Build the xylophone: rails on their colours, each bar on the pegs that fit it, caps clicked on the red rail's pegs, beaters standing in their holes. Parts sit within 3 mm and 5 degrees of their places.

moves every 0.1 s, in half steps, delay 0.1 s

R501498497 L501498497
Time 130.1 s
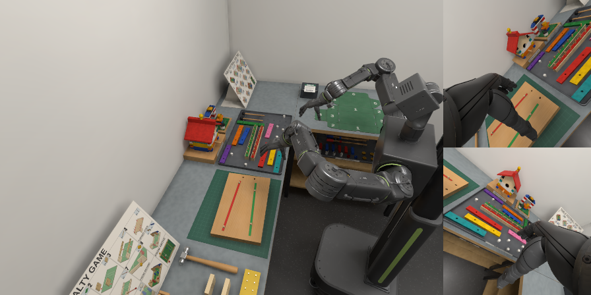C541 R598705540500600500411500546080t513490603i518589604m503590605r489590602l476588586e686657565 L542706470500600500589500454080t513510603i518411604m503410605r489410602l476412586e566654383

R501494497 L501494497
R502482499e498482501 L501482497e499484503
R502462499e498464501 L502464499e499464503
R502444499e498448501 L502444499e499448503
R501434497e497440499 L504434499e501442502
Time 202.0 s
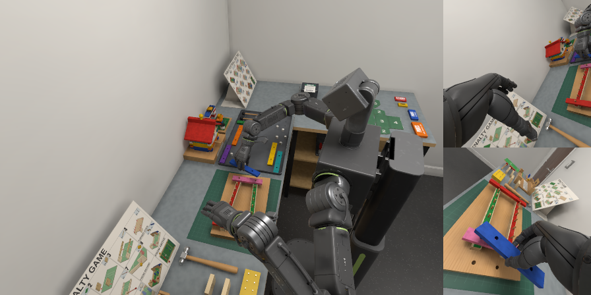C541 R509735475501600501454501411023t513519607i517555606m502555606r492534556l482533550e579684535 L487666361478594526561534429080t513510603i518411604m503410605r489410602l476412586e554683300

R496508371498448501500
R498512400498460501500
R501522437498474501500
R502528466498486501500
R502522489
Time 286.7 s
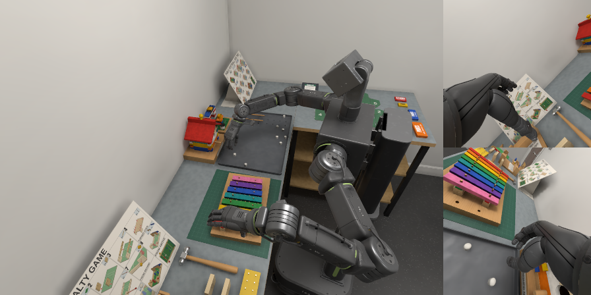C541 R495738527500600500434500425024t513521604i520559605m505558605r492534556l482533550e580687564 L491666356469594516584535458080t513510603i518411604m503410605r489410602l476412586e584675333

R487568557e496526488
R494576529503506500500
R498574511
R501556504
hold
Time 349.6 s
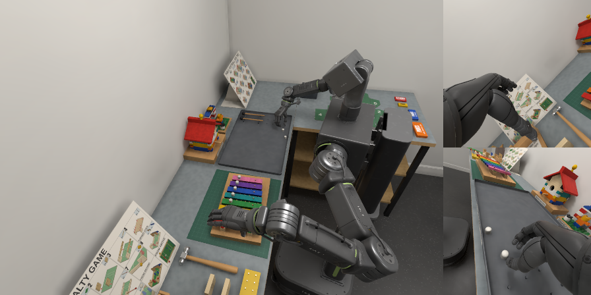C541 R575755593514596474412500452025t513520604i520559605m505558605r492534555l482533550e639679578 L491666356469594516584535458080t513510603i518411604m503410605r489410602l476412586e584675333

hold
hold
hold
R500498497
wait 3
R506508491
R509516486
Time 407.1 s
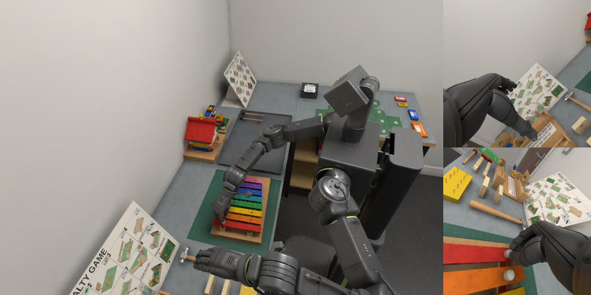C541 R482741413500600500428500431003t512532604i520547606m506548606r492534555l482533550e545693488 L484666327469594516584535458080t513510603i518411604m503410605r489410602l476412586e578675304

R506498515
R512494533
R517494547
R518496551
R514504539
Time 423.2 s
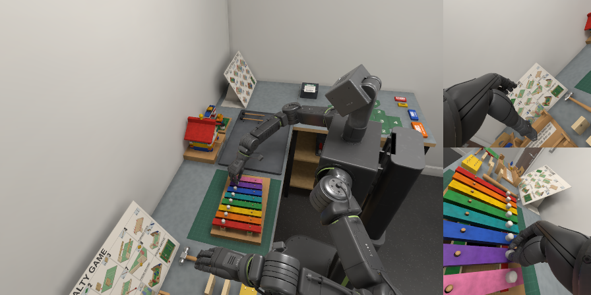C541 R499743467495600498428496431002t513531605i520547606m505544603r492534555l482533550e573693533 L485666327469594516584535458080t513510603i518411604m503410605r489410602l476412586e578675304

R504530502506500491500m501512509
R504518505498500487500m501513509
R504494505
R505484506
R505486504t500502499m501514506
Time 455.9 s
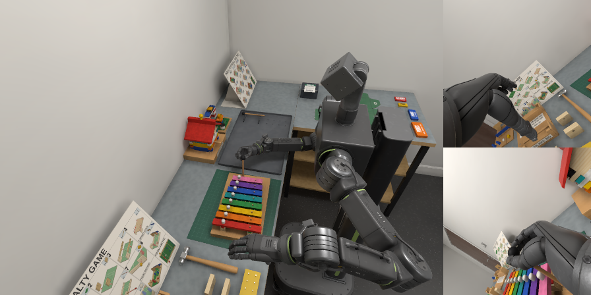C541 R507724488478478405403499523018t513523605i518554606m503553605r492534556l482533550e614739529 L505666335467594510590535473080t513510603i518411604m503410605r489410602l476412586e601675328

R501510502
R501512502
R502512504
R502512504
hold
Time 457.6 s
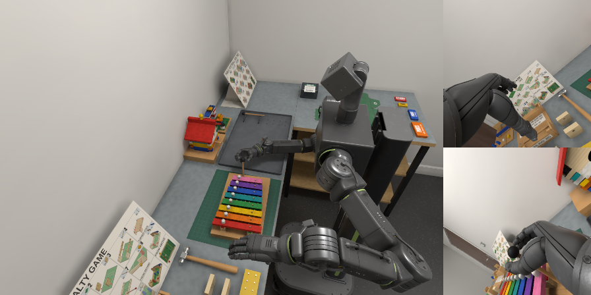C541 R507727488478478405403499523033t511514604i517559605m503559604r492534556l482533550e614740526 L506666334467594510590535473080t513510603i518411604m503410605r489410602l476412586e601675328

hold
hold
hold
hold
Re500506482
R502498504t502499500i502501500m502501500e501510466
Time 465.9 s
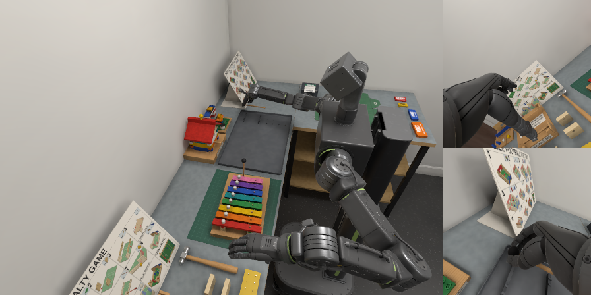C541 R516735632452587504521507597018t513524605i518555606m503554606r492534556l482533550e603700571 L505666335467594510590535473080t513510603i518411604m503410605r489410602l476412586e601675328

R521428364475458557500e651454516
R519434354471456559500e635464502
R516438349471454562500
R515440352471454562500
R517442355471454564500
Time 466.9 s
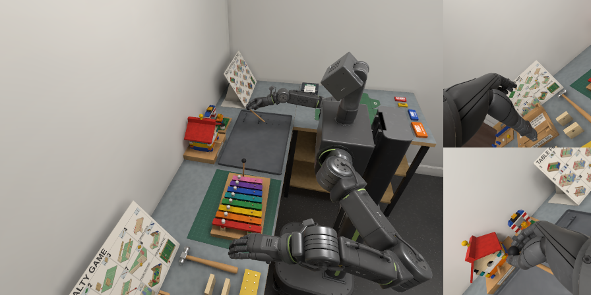C541 R522709574420521443449528581018t513524605i518555606m503554606r492534556l482533550e640705561 L506666335467594510590535473080t513510603i518411604m503410605r489410602l476412586e601675328

R507448353473460563500
R498456344476462559500
R488464338478466554500
R481474333480470546500
R480484331483476538500
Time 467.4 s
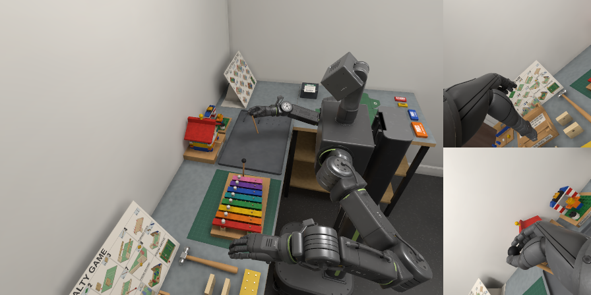C541 R522697539442476422419511558018t513524605i518555606m503554606r492534556l482533550e635730539 L506666335467594510590535473080t513510603i518411604m503410605r489410602l476412586e601675328

R485496331488482529500
R493508329492486520500
R503518333
R511526343
R514532368499498503500
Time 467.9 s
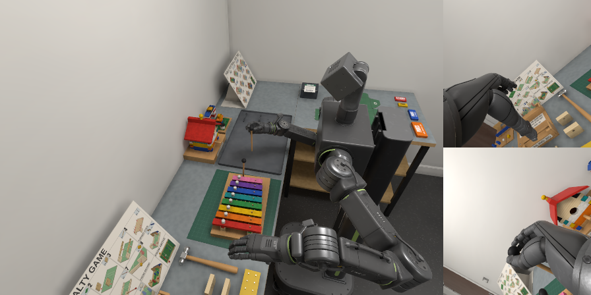C541 R520697506455462419412501548018t513524605i518555606m503554606r492534556l482533550e630738522 L506666335467594510590535473080t513510603i518411604m503410605r489410602l476412586e601675328

R512536400e521506434
R509542433e519502453
R506546459e514498470
R504546478e512498479
R502548490e509498482
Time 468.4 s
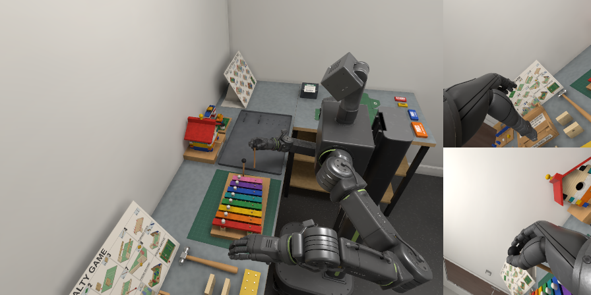C541 R522705485457461419412500547018t513524605i518555606m503554606r492534556l482533550e634739508 L506666334467594510590535473080t513510603i518411604m503410605r489410602l476412586e601675328

R500548496e506498486
R500548500e505498488
R501548502e505500493
R501546502e503500496
R501536502e502500499
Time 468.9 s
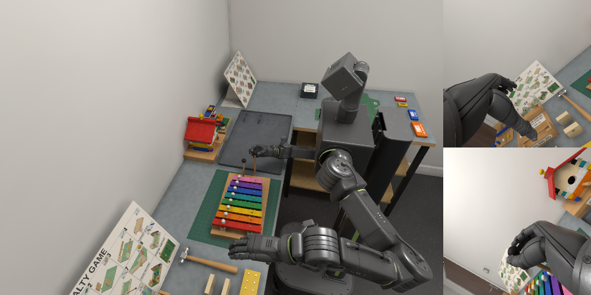C541 R522714484457461419412500547018t513524605i518555606m503554606r492534556l482533550e635739505 L506666334467594510590535473080t513510603i518411604m503410605r489410602l476412586e601675328

Re501500502
R501510502
hold
hold
hold
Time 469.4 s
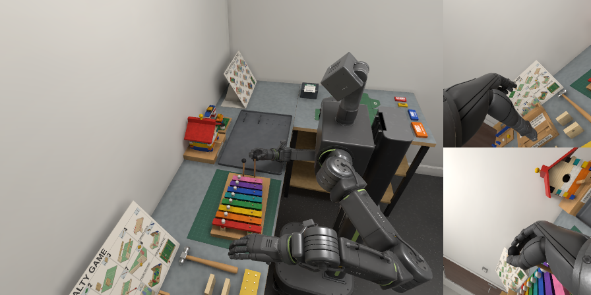C541 R522719484457461419412500547018t513524605i518555606m503554606r492534556l482533550e635739505 L506666335467594510590535473080t513510603i518411604m503410605r489410602l476412586e601675328

hold
hold
hold
R500500504
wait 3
R502508499
R504514498498500501500
hold
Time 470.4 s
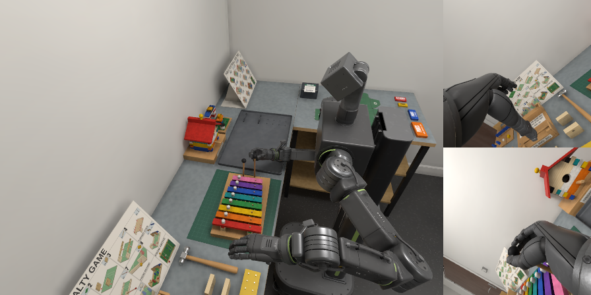C541 R522720484457461419412500547018t513524605i518555606m503554606r492534556l482533550e635739505 L506666335467594510590535473080t513510603i518411604m503410605r489410602l476412586e601675328

hold
R501502502
hold
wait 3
R501502502501500502500e499500503
R501504502e499500507
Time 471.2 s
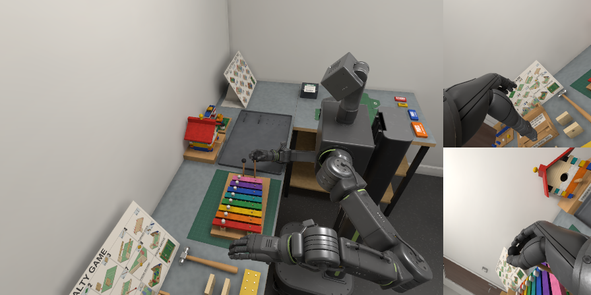C541 R523721484457461419412500547018t513524605i518555606m503554606r492534556l482533550e635739503 L506666334467594510590535473080t513510603i518411604m503410605r489410602l476412586e601675328

Re499500512
R501504502
R501504502
hold
R500504500
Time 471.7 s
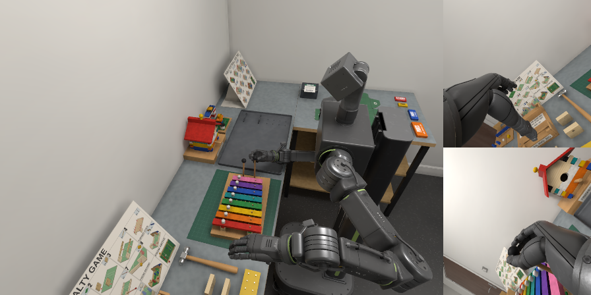C541 R523722484457461419412499547018t513524605i518555606m503554606r492534556l482533550e635739505 L506666335467594510590535473080t513510603i518411604m503410605r489410602l476412586e601675328

R501504502
R501504502
R501504502
R501508502
R501510502
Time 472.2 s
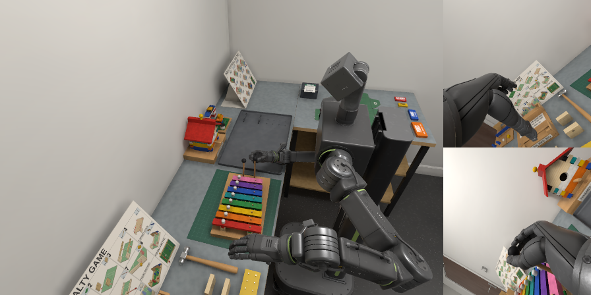C541 R523723484457461419412499547018t513524605i518555606m503554606r492534556l482533550e635739504 L506666335467594510590535473080t513510603i518411604m503410605r489410602l476412586e601675328

R501512502
R501512502
R501512502
R501512502
R501512502
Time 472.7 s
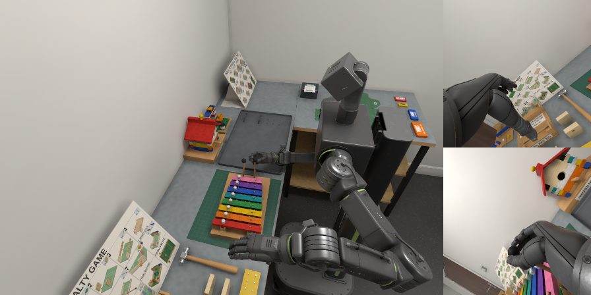C541 R523725484457461419412499547018t513524605i518555606m503554606r492534556l482533550e635739503 L506666334467594510590535473080t513510603i518411604m503410605r489410602l476412586e601675328

R501510502
hold
hold
hold
Rt498493500i500504500m500504500
Rt498492500i500503500m500503500
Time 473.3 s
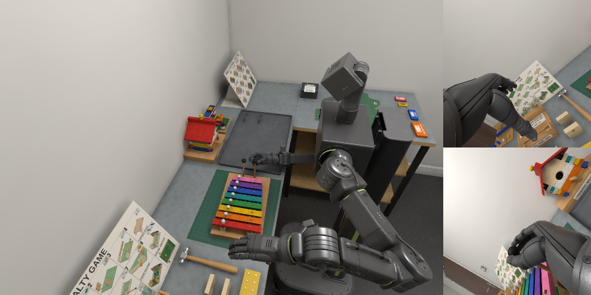C541 R523727484457461419412499547018t513524605i518555606m503554606r492534556l482533550e635740502 L506666335467594510590535473080t513510603i518411604m503410605r489410602l476412586e601675328

Rt499491500
Rt499492499i500504500m500503499
Rt499497499m500504499
Rt499501500m500504500
Rt500503500i499502500m500504501
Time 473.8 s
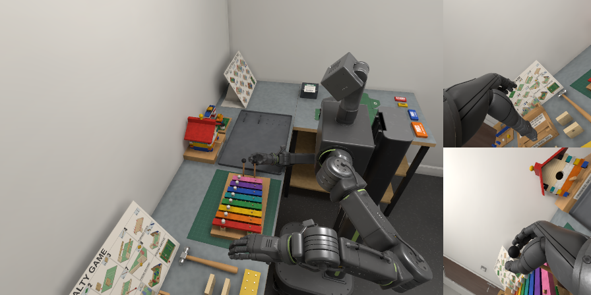C541 R523727484457461419412499547033t511514604i518561606m503559605r492534556l482533550e635740502 L506666335467594510590535473080t513510603i518411604m503410605r489410602l476412586e601675328

hold
hold
hold
hold
hold
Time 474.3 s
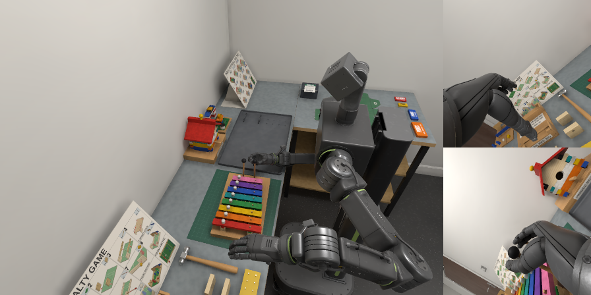C541 R523727484457461419412499547033t511516605i517562606m503562606r492534556l482533550e635740502 L506666335467594510590535473080t513510603i518411604m503410605r489410602l476412586e601675328

Re497500481
Re495500458
Re490498436
R504498509t502506500i503494500m502494500
R513496527
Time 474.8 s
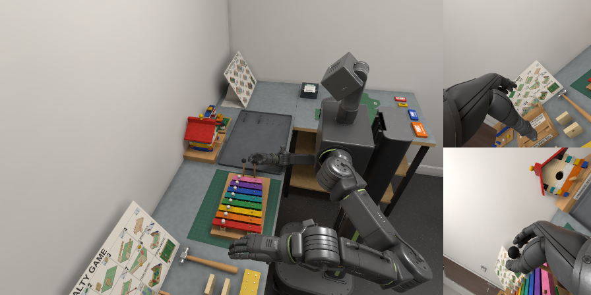C541 R523727484457461419412499547033t511516605i517562606m503562606r492534556l482533550e634739496 L506666335467594510590535473080t513510603i518411604m503410605r489410602l476412586e601675328

R521486541t501506500i502494500
R523470546t500505500i500495500m500495500
R519446538t500505499i499496499m500497499r500500499
R511418521t502517495i499490497m500491497r500500498l501500498
R490410498507500496500t500502499i500498499m500498499r499500500l501500500
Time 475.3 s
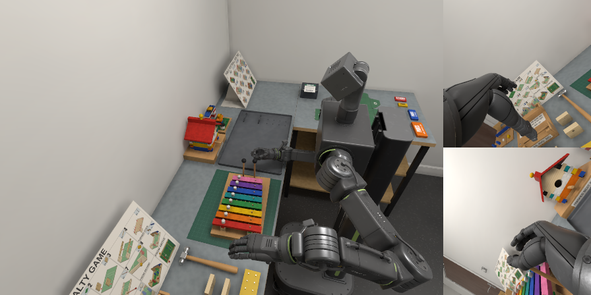C541 R526721491457461419412499547015t513525604i519553605m505554605r492534556l482533550e638738500 L506666335467594510590535473080t513510603i518411604m503410605r489410602l476412586e601675328

R464424473523498488500t500498501i501502501m500500501
R452442466536498487500r500500501l500500501e439484691
R453462477541498488500m500502501
R458476492539498489500
R459488498542498486500
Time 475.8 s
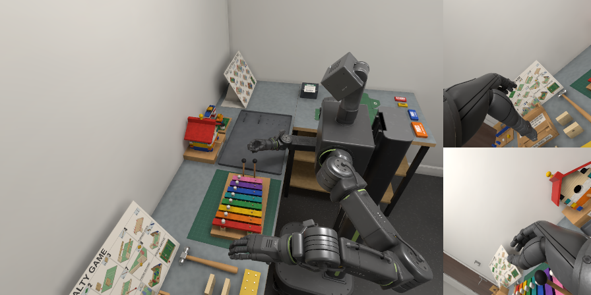C541 R520709486456478413411498545014t513526604i520553606m505553606r492534556l482533550e631737525 L506666335467594510590535473080t513510603i518411604m503410605r489410602l476412586e601675328

R455496505550498479500
R449498510559498475500
R449500514566498471500
R453500514571498471500
R464502509572498470500
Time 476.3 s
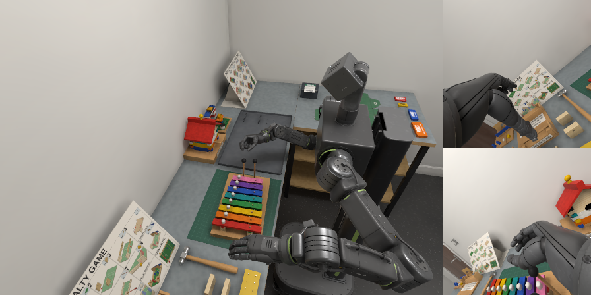C541 R510709486459518411409494541014t513526605i520553606m505553605r492534556l482533550e614740525 L506666334467594510590535473080t513510603i518411604m503410605r489410602l476412586e601675328

R477502503572498470500e386462562
R489504496571496471500e388440585
R499506494571496471500e387416601
R504506491567496473500e386374624
R506506490562496476500e381320638
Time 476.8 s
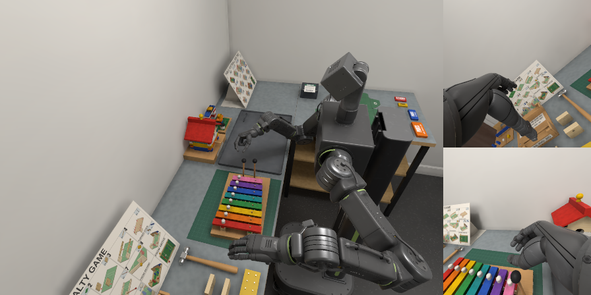C541 R505711486470567432407494535014t513526605i520553606m505553605r492534556l482533550e591731539 L505666334467594510590535473080t513510603i518411604m503410605r489410602l476412586e601675328

R509510491558496478500e378272628
R509514496554496478500e385248591
R509514500553498476500e393248540
R509514500555498475500e399256490
R510512497557498476500e407272444
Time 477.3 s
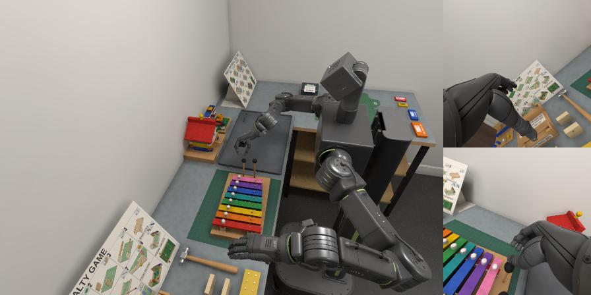C541 R507715484486594469405496530014t513526605i520553606m505553605r492534556l482533550e561679561 L505666335467594510590535473080t513510603i518411604m503410605r489410602l476412586e601675328

R509516500554498478500e426320428
R505520502543500483500e446378428
R504520504526500489500e468436449
hold
hold
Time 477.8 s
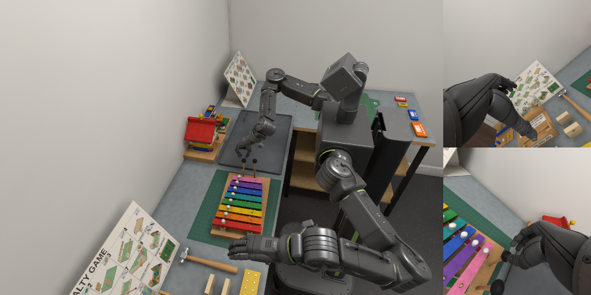C541 R508719484499600498404500529014t513526605i520553606m505553605r492534556l482533550e551655550 L505667334467594510590535473080t513510603i518411604m503410605r489410602l476412586e601675328

R503500501502500499500
hold
hold
R504510498
R503520496e492498488
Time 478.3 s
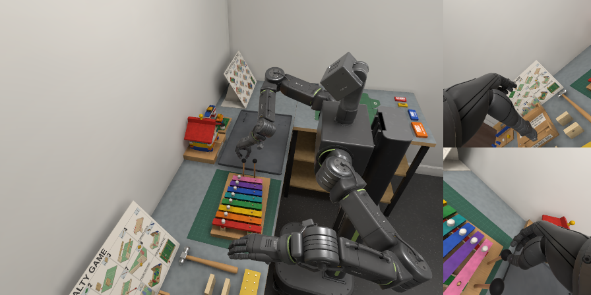C541 R508719484500600500404500529014t513526605i520553606m505553605r492534556l482533550e550653549 L505666335467594510590535473080t513510603i518411604m503410605r489410602l476412586e601675328

R503524496e491494487
R502518499e494486487
R501510502e497482490
R499504507e501482497
R498500510e503480496
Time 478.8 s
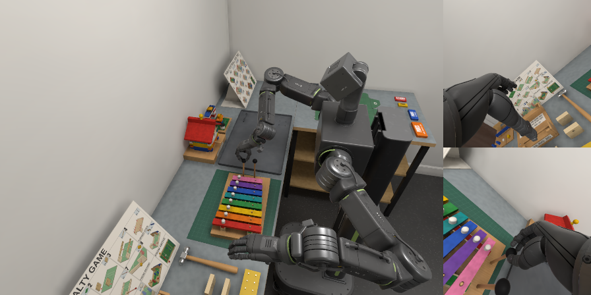C541 R508723484500600500404500529015t513526605i520553606m505553606r492534556l482533550e549652546 L505666335467594510590535473080t513510603i518411604m503410605r489410602l476412586e601675328

R498500510e503480496
R498500510e503480496
R498500510e502480495
Re502482495
Rm500499499
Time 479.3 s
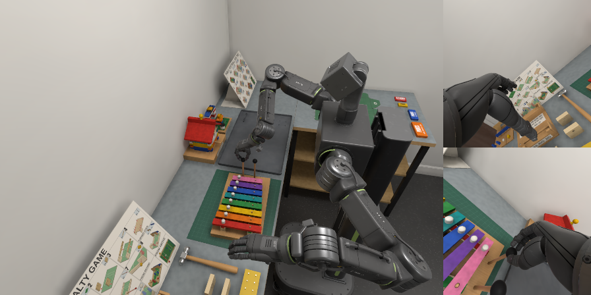C541 R507723486500600500404500529015t513525605i520553606m505554606r492534556l482533550e550648546 L505666335467594510590535473080t513510603i518411604m503410605r489410602l476412586e601675328

R503498501
R503496501t499501499e500488496
R503494501e500486496
R503492501e501482493
R503482501e504478496
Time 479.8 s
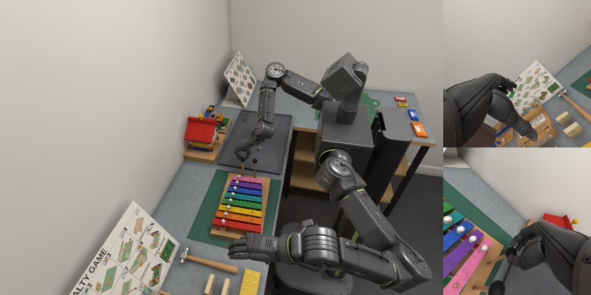C541 R507723486500600500404500528014t512526604i520553606m505553605r492534556l482533550e550645545 L505666335467594510590535473080t513510603i518411604m503410605r489410602l476412586e601675328

R503476501t500500501e507474496
R501478502m500500501e507476496
hold
R503494501t501500500
hold
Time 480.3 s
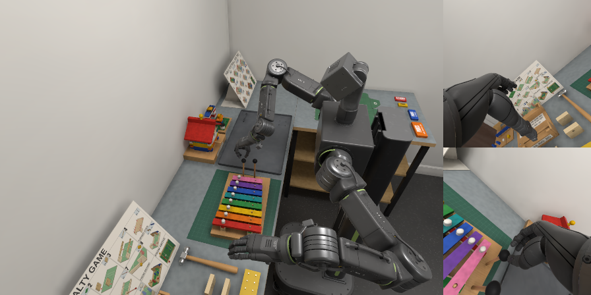C541 R507719486500600500404500528014t512526605i520553606m505553606r492534556l482533550e551641544 L505666335467594510590535473080t513510603i518411604m503410605r489410602l476412586e601675328

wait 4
R504498503
hold
hold
hold
R507508496
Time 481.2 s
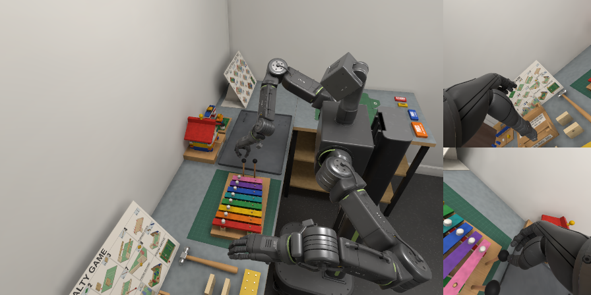C541 R507719486500600500404500528014t513526605i520553606m505553606r492534556l482533550e551641544 L505666335467594510590535473080t513510603i518411604m503410605r489410602l476412586e601675328

R510518493
R510522493
R505518497
R504512503
R501506506
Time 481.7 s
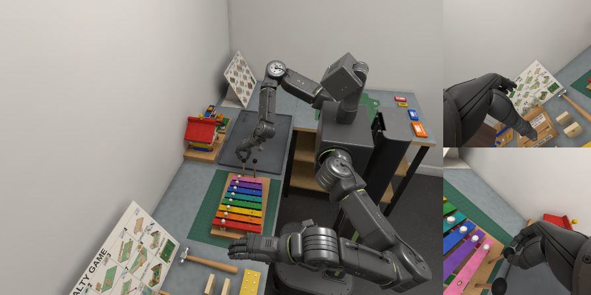C541 R508722485500600500404500528014t513526605i520553606m505553606r492534556l482533550e550643543 L505666335467594510590535473080t513510603i518411604m503410605r489410602l476412586e601675328

R499502507
R497500508
R497500508i499499499
R497500508
hold
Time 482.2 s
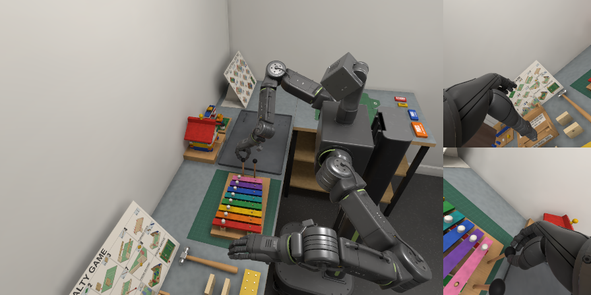C541 R508723486500600500404500529015t513525605i520554605m505553606r492534556l482533550e550643544 L505666335467594510590535473080t513510603i518411604m503410605r489410602l476412586e601675328

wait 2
R504498503i500499500
R504496503
hold
R502494504
R502492504
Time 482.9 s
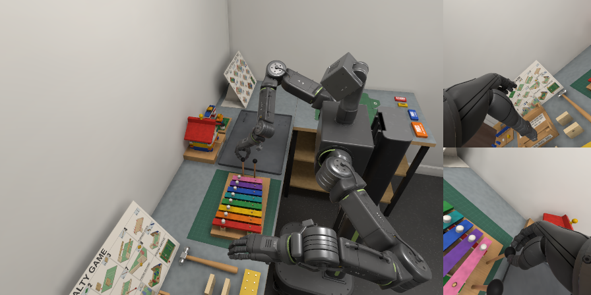C541 R507723487500600500404500529015t513525605i520553605m505553606r492534556l482533550e550643544 L505666335467594510590535473080t513510603i518411604m503410605r489410602l476412586e601675328

R503488501
R503482501
R503476501
R503478501
hold
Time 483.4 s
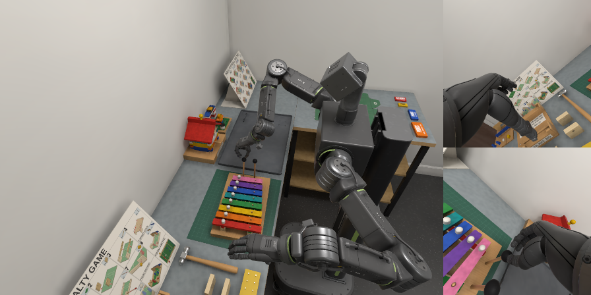C541 R507720487500600500404500529014t513526605i519553605m505553606r492534556l482533550e551642545 L505666335467594510590535473080t513510603i518411604m503410605r489410602l476412586e601675328

hold
hold
hold
R507512501e496500496
R512522501
R512526501
